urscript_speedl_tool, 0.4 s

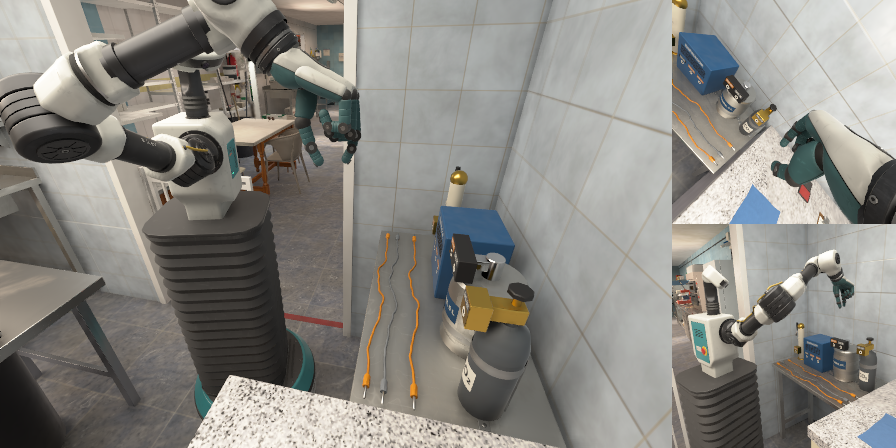R -6 125 425, 7 99 -10, 100 -6 6, 14, tips 15 26 124, 15 66 125, 6 44 75, -10 40 66, -21 39 60. Base. Camera 711, 0 49 87, 100 1 0

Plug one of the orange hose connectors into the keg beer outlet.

speedl(in_tool([-0.106, 0.097, 0.185, -0.05, -0.17, 0.04]), a=5)
rq_move(218)
set_thumb([0.000, 0.000, 0.000])
set_index([0.000, 0.000, 0.000])
set_middle([0.000, 0.000, 0.000])
set_ring([0.000, 0.000, 0.000])
set_little([0.000, 0.000, 0.000])
set_base([0.000, 0.000, 0.000])
